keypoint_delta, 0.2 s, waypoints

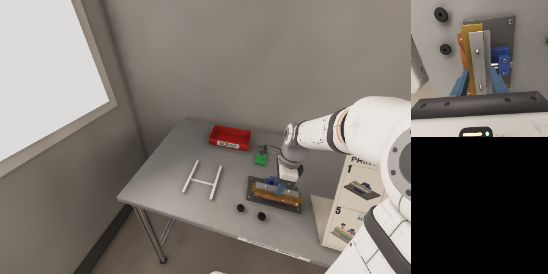R 264 499 367, -1 100 -1, 29 1 96, 41. Camera 590, 0 60 80, 100 0 0

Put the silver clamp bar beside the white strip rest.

R500513499500501501500500501
